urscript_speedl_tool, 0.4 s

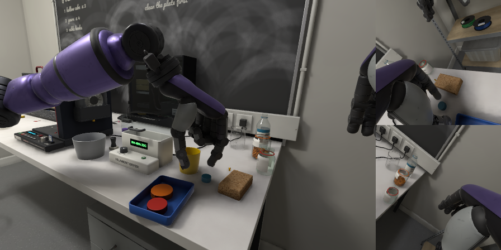R 397 102 388, 0 100 0, 51 0 86, 168, tips 26 -18 216, 37 182 218, 7 183 219, -22 184 213, -49 181 180. L 39 221 496, -2 100 -2, -95 -3 -32, 30, tips 26 -42 218, 26 -122 219, 11 -76 129, -17 -71 115, -37 -68 104. Camera 1045, 1 24 97, 100 -4 0

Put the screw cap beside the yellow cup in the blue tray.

speedl(in_tool([0.000, 0.000, 0.000, 0.00, 0.00, 0.00]), a=5) # right
rq_move(0) # right
set_thumb([0.000, 0.000, 0.000]) # right
set_index([0.000, 0.000, 0.000]) # right
set_middle([0.000, 0.000, 0.000]) # right
set_ring([0.000, 0.000, 0.000]) # right
set_little([0.000, 0.000, 0.000]) # right
speedl(in_tool([-0.043, -0.079, 0.051, -0.01, 0.00, -0.16]), a=5) # left
rq_move(210) # left
set_thumb([0.000, 0.000, 0.000]) # left
set_index([0.000, 0.000, 0.000]) # left
set_middle([0.000, 0.000, 0.000]) # left
set_ring([0.000, 0.000, 0.000]) # left
set_little([0.000, 0.000, 0.000]) # left
